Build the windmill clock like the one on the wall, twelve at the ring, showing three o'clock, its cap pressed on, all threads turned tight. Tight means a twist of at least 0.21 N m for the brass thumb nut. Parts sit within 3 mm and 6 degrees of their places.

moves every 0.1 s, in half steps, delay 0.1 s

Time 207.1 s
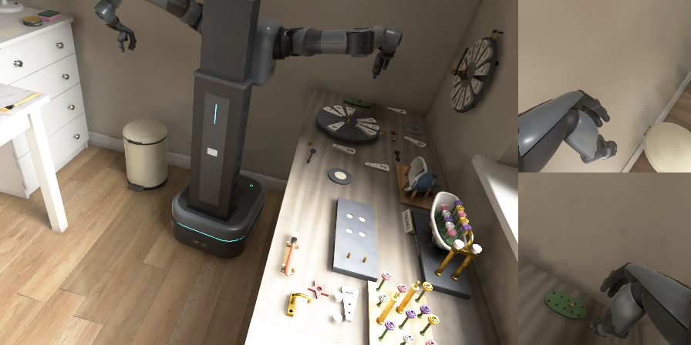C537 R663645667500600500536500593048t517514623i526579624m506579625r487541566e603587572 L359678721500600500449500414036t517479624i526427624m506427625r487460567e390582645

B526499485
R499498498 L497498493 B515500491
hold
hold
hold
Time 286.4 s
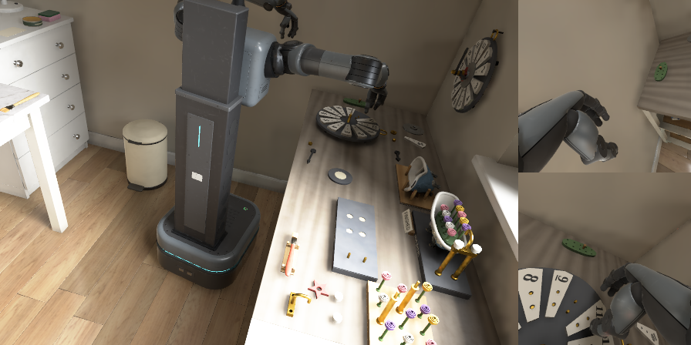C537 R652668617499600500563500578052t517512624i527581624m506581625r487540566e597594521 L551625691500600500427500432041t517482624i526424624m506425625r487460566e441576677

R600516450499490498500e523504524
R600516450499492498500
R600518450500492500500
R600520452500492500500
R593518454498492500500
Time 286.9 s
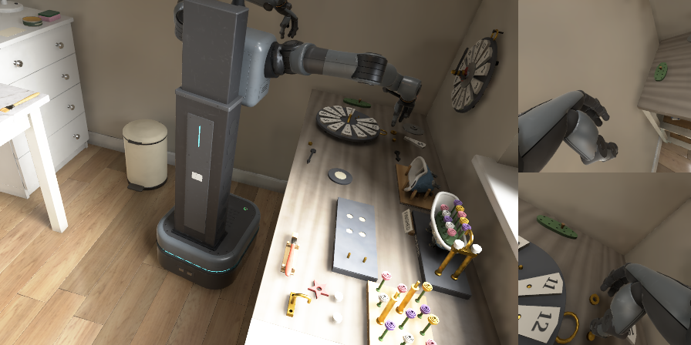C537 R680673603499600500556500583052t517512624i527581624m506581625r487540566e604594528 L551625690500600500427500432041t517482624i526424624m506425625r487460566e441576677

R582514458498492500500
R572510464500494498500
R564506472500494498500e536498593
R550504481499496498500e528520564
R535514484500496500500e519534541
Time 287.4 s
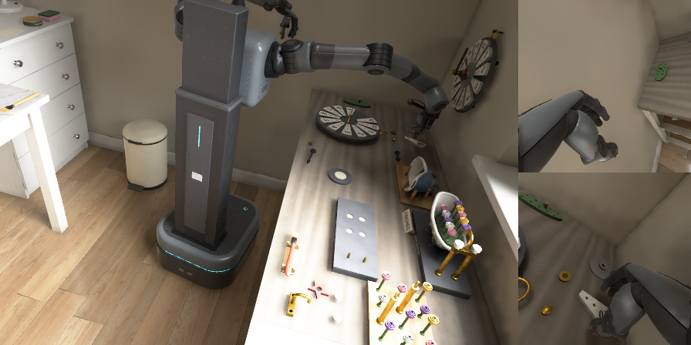C537 R702676592500600499551501586052t517512624i527581624m506581625r487540566e615593552 L551625691500600500427500432041t517482624i526424624m506425625r487460566e441576677

R517512490e512526517
hold
R499498498
hold
hold
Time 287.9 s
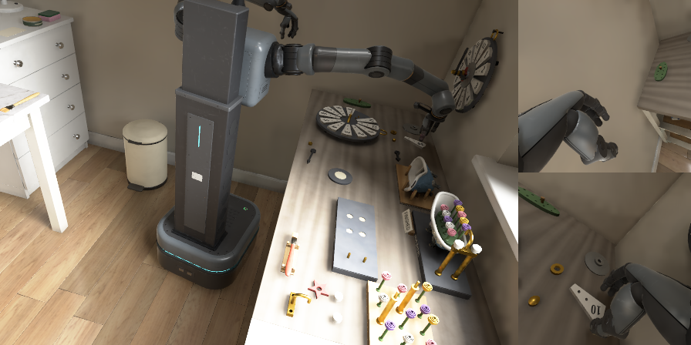C537 R706678591500600500549500587052t517512624i527581624m506581625r487540566e617596554 L551625690500600500427500432041t517482624i526424624m506425625r487460566e441576677

hold
hold
hold
R499508504
R500520508
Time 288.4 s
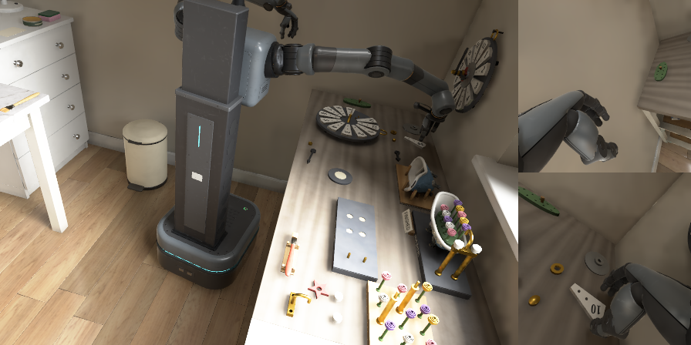C537 R706678591500600500549500587052t517512624i527581624m506581625r487540566e617596554 L551625691500600500427500432041t517482624i526424624m506425625r487460566e441576677

R500532510500502500500
R500538510
R499536506
R500526500
R500516500
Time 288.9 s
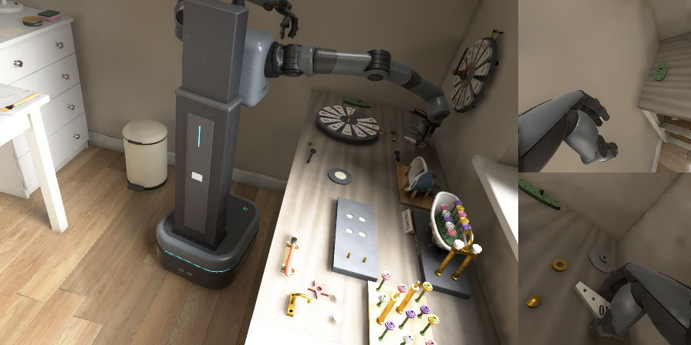C537 R706686593500600500550500586052t517512624i527581624m506581625r487540566e618601557 L551625691500600500427500432041t517482624i526424624m506425625r487460566e441576677

R500510498
hold
hold
hold
R500500500t500504500i500497500m500497500
R500496500t500506500i500495500m500495500
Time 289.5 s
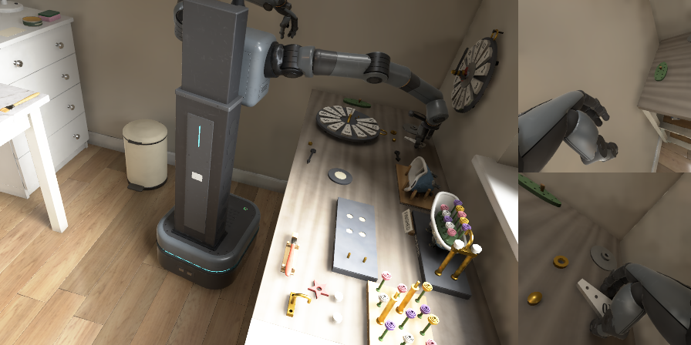C537 R706688593500600500550500587053t517512624i527581624m506581624r487540566e618603557 L551625691500600500427500432041t517482624i526424624m506425625r487460566e441576677

Rm500495500e498500491
Rt500505500i500495500m500495500
Rt500504500i500495500m500495500
Rt500504500m500495500
R500502500t500504500i500496500m500495500
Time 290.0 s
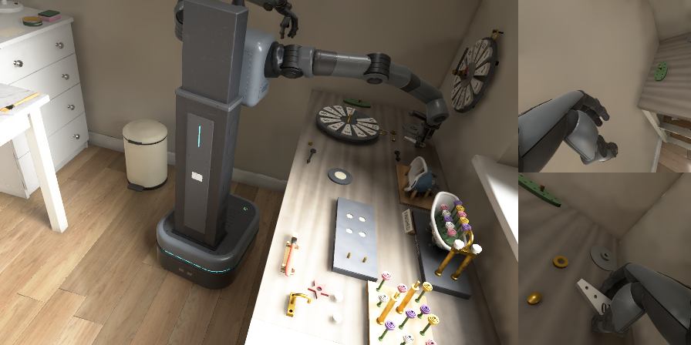C537 R706688593500600500550500586038t517519624i526574624m506574624r487540566e618603556 L551625690500600500427500432041t517482624i526424624m506425625r487460566e441576677

R498506500t500504500i500496500m500495500e499506494
R498508500t500499500i500496500m500501500e502510492
Rt501509498m500496498r500500499
R500508500t502519495i499493498m500491497r500500497
Rt503527492i499489497m500487496
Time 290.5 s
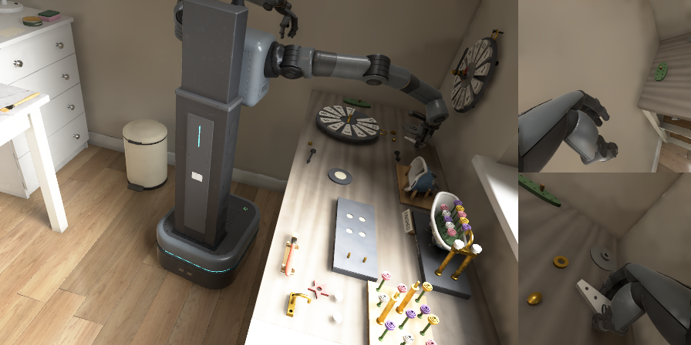C537 R706688593500600500550500586032t517522623i526571625m506571624r487540566e618604555 L551625691500600500427500432041t517482624i526424624m506425625r487460566e441576677

R499506498t502525493i499489497r500500497
R499504498i499488497m500486496r500500497
Rr500500497
Rm500486495r500500497
hold
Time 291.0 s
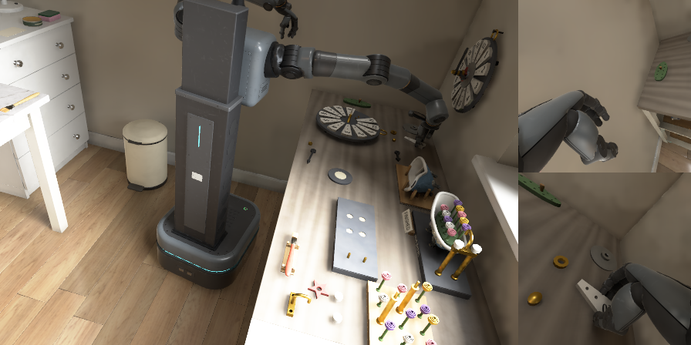C537 R706688593500600500550500586030t517524623i526570624m506570625r487540561e618603554 L551625691500600500427500432041t517482624i526424624m506425625r487460566e441576677

Ri499488497r500501497
hold
R500500500
R496490499500498500500r500501499
R480466497500490500500
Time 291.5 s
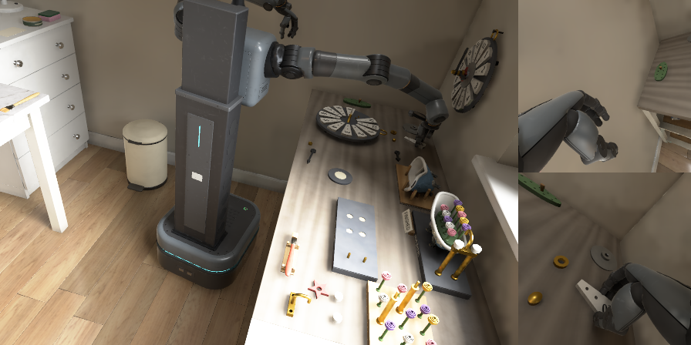C537 R705688593500600500550500587030t517524623i526570624m506570624r487541557e618603554 L551625691500600500427500432041t517482624i526424624m506425625r487460566e441576677

R460442495500480500500
R428430491500464500500
R402432489500452500500
R388454488500444502500
R385478489500442502500
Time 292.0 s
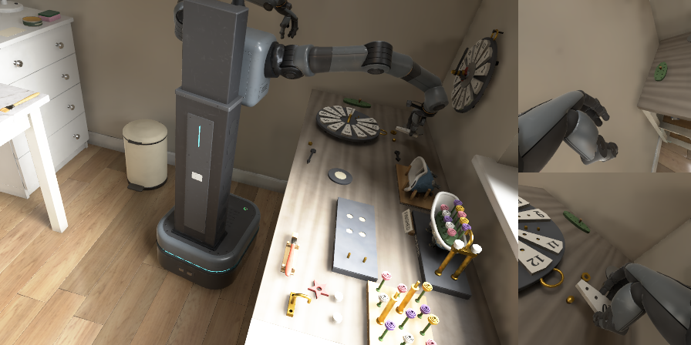C537 R685672590501600500517500599030t517524623i526570624m506570624r487542557e609587540 L551625690500600500426500432041t517482624i526424624m506425625r487460566e441576677

R388494496500442502500
R393500510499442504500e477490468
R410500540499440504500e495510485
R427500573499440504500
R441502595500442502500
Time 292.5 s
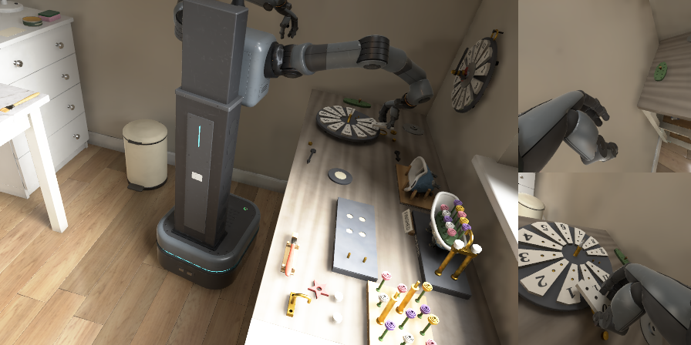C537 R659671598501600500462500593030t517524623i526570624m506570624r487542557e605584535 L551625690500600500426500432041t517482624i526424624m506425625r487460566e441576677

R449504605500442502500
R450502605500442502500
R454504600500446502500
R463510578502460500500
R475518552502474500500
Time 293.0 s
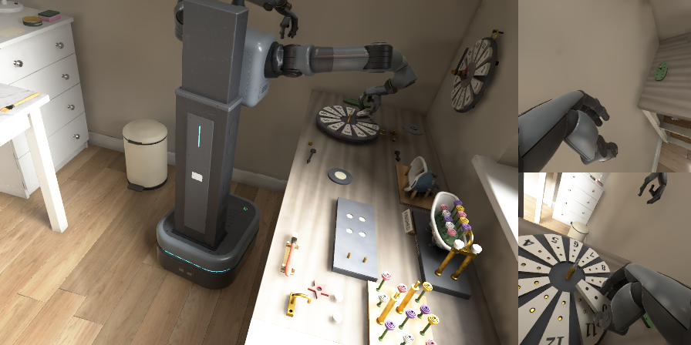C537 R646673624500600500423500563030t517524623i526570624m506570624r487542557e614592550 L551625691500600500427500432041t517482624i526424624m506425625r487460566e441576677

R488516526500486500500
R496510507
R498504500
hold
hold
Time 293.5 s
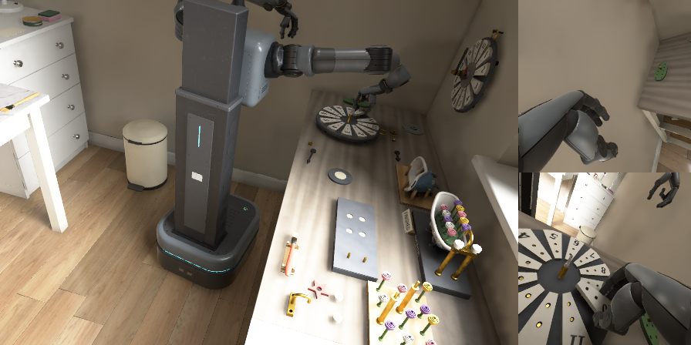C537 R644675627500600500419500558030t517524623i526570624m506570624r487542557e616594553 L551625690500600500427500432041t517482624i526424624m506425625r487460566e441576677

hold
R502508499502500500500
R506514499504502501500
R504518499504502501500
R502518499
R500516500
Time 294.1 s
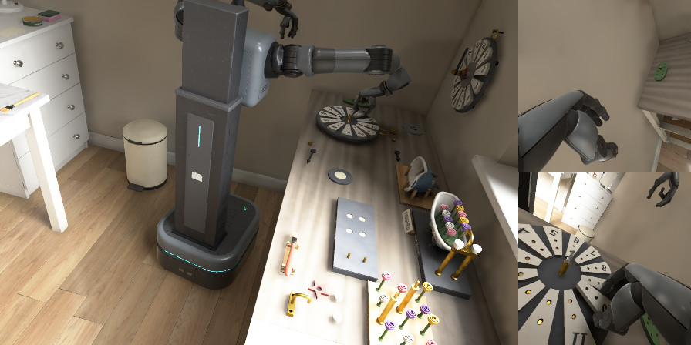C537 R645678627499600502419498559030t517524623i526570624m506570624r487542557e616595553 L551625691500600500426500432041t517482624i526424624m506425625r487460566e441576677

R500510500
R500504500
hold
R498500500
hold
Rt502519495i499491498m500490496r500501500
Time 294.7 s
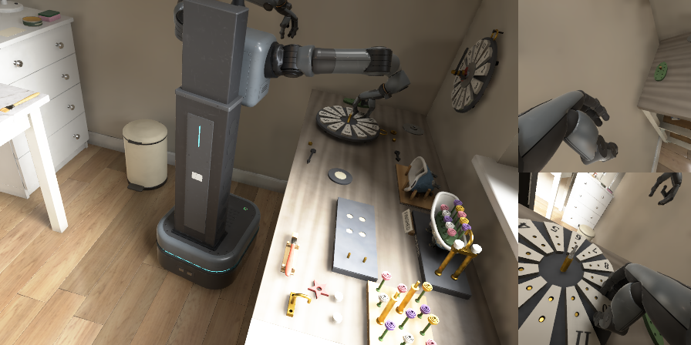C537 R645680627499600502419498559030t516524623i526570624m506570624r487542557e616596554 L551625691500600500427500432041t517482624i526424624m506425625r487460566e441576677

Rt501506499i500497500m500496499
Rt500499500i500501500m500501500r500499500
Rt500499500i500501500m500501500r500499500
Rt500499500i500502500m500502500
Rt500499500i500502500
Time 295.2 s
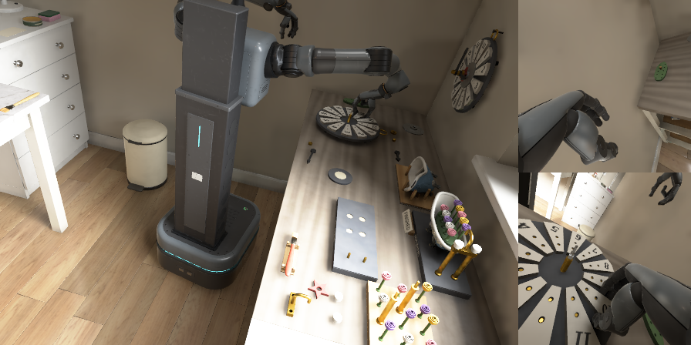C537 R645680627500600502419498559034t516521623i526571624m506572625r487542557e616596554 L551625691500600500427500432041t517482624i526424624m506425625r487460566e441576677

Rm500501500
Rt500499500m500501500
R500500500
Rt500499500i500502500
R500498500
R500494500
R502490500502504500500
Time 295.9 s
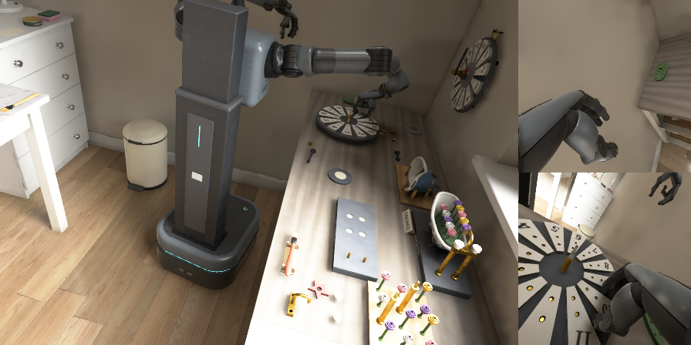C537 R645680627499600502419498559036t516521623i526573624m506573625r487542557e616596554 L551625691500600500427500432041t517482624i526424624m506425625r487460566e441576677

R516480500500516500500i500499500r500500502
R530472497500528500500i500499500r500499505
R523478497500520500500t501500500r500498506
R508492500500508500500r500499506
Rr500500505
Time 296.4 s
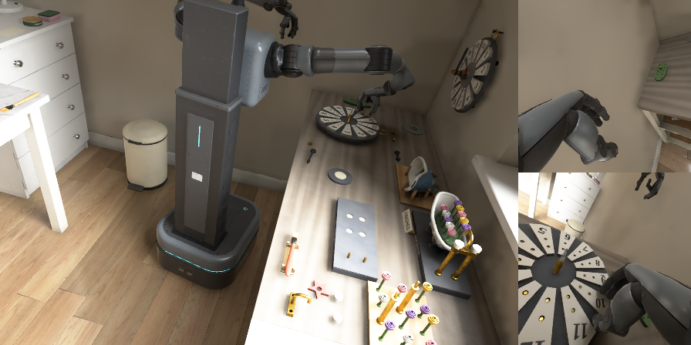C537 R650675627499600502429498570036t516520623i526573624m506574625r487540562e615594552 L551625690500600500426500432041t517482624i526424624m506425625r487460566e441576677

hold
Ri500501500
Rt500496501i501505502m500496498
Rt500486502i502515503m500483488
Rt500476501i502523501m500472468
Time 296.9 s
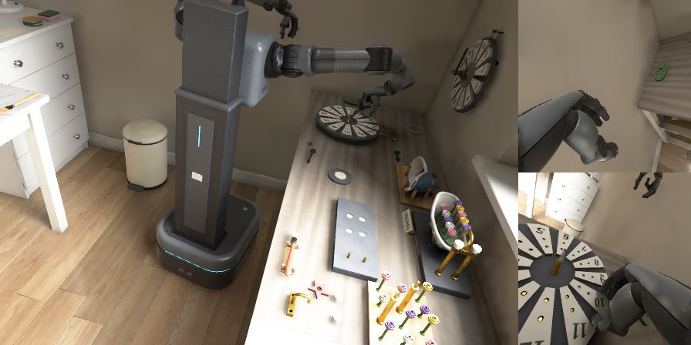C537 R650675627500600502429498570042t517515625i527580626m506567621r487540566e615594552 L551625691500600500427500432041t517482624i526424624m506425625r487460566e441576677

Rt500473498i502522498m500477460
Rt500481497i501517497m500489466
Rt500490497m500497485
Rm500499494
Rm500500497
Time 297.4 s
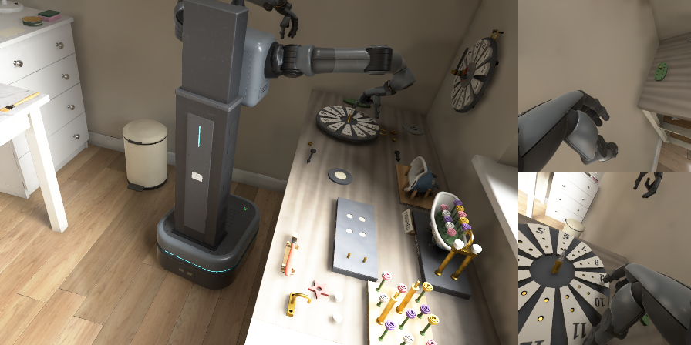C537 R650675627500600502429498570070t517488622i529605624m506543578r487540566e615594552 L551625691500600500427500432041t517482624i526424624m506425625r487460566e441576677

hold
hold
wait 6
R540494497500536500500t500510502i499493501
R579490494500574500500t500515501i499487501
R599492490500592500500t500516497i498486499
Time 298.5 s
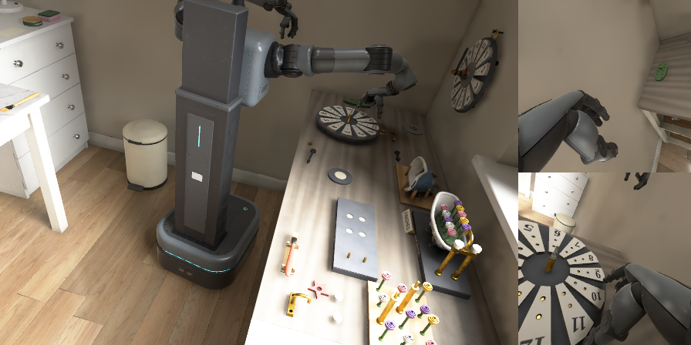C537 R656674627500600502443498582063t517493623i528600625m506544575r487540566e615594551 L551625691500600500427500432041t517482624i526424624m506425625r487460566e441576677

R605496490500600500500t500513492i499488494
R607496492499600498500t500513485i499488486
R604498494499596498500t500511488i499488486
R597498496500590498500t500503499i500498500
R591498497502586499500t501506499i500494499m500500498r500500499
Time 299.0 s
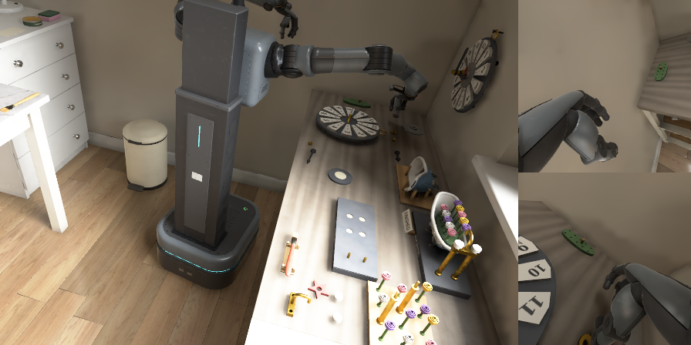C537 R683674624500600500529500596029t517515609i527578611m506544575r487540566e614593549 L551625691500600500427500432041t517482624i526424624m506425625r487460566e441576677

R585500495501582496500t501502498i500497497m500500499r500500501
R581500496501578496500t501504498i500496496m500500499r500500499
R585498497500580498500t501508498i500493497m500500497r500500497e516526545
R585500495500580498500t499499499i500501499m500500501r500500501e517530559
R566498499501560496500t499497499r500500502
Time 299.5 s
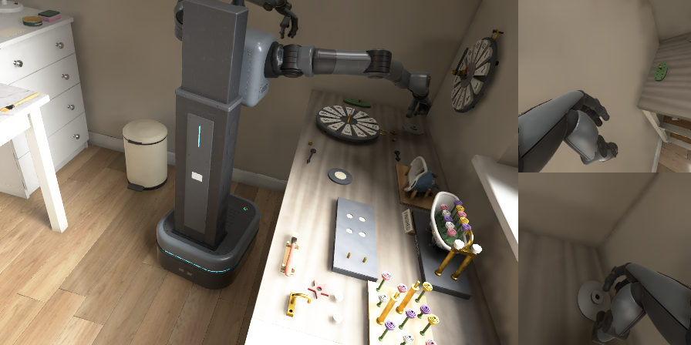C537 R707674623499600500587501549019t518522609i526571610m506544572r487540564e617599556 L551625690500600500427500432041t517482624i526424624m506425625r487460566e441576677

R539500499499536498500
R517498498499518498500
hold
hold
hold
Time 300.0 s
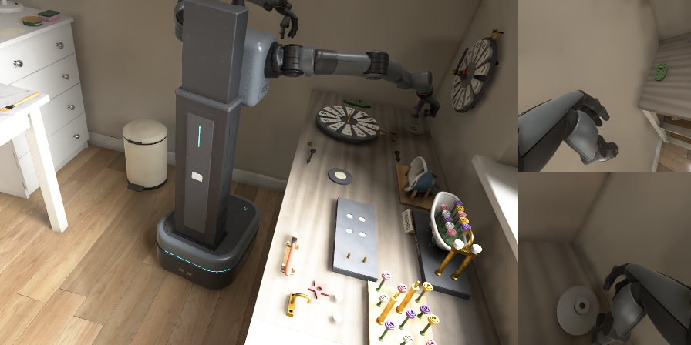C537 R714673623500600500596500527026t517517608i527575609m506544575r487540567e619603564 L551625691500600500427500432041t517482624i526424624m506425625r487460566e441576677

hold
R501514504
R500530508
R499552514
R499568520
R501566515
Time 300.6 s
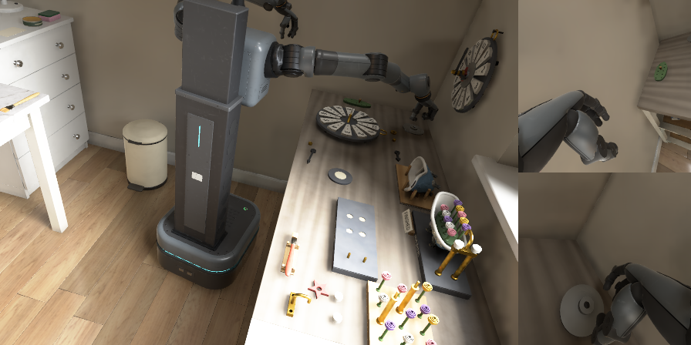C537 R714680625500600500596500527026t517517608i527575609m506544575r487540567e620606567 L551625690500600500426500432041t517482624i526424624m506425625r487460566e441576677

R500554508
R499532504
R500514500
R500510500
hold
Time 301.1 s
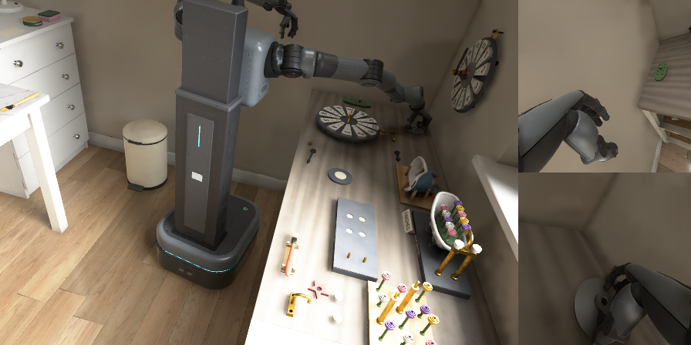C537 R714691627500600500596500527026t517517607i527575609m506544575r487540567e620613572 L551625690500600500427500432041t517482624i526424624m506425625r487460566e441576677

hold
hold
R498508500t500505500i499495500
R498504500
R500504500
Ri499495500
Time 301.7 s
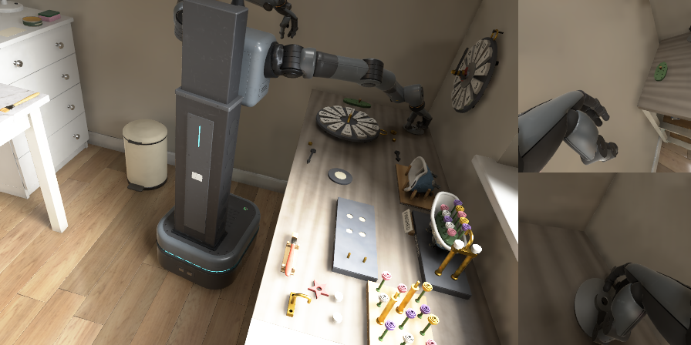C537 R714691627500600500596500527020t517521607i526572608m506544575r487540567e620613572 L551625691500600500427500432041t517482624i526424624m506425625r487460566e441576677

Rt500497500
Ri499496501
Rt501500500i500499500r500500499
Rt501505500i500499500m500500497r500500497
hold
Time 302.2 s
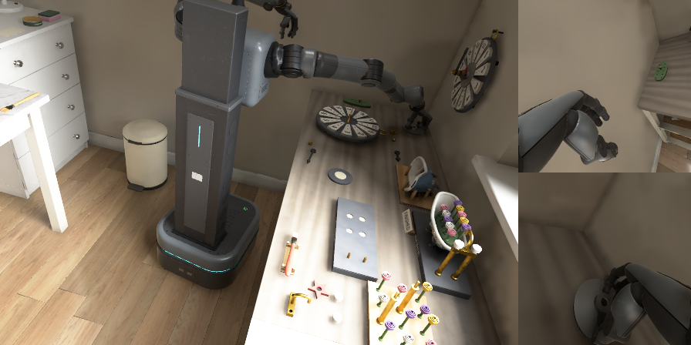C537 R714691627500600500596500527019t517520607i526567608m506544575r487541566e620613572 L551625690500600500427500432041t517482624i526424624m506425625r487460566e441576677

Rt500506499i500497499m500500497r500500497
Ri500496499m500500497r500500497
Rm500500497r500500497
hold
Rt501503500i500495499m500500497r500500497
